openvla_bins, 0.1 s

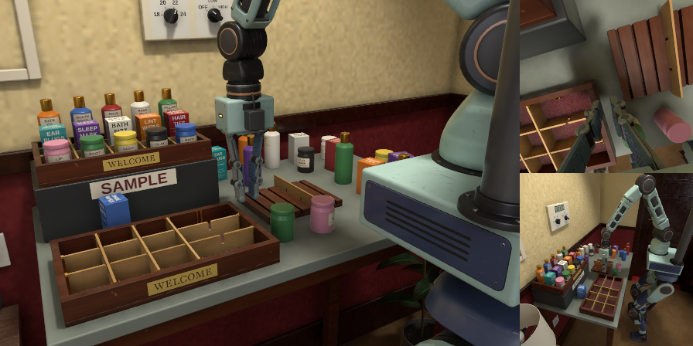R -26 32 855, 2 94 33, 88 -17 44, 17. Base. Camera 1192, -2 -94 -33

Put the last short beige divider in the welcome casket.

144 122 145 128 128 128 31 128 128 128
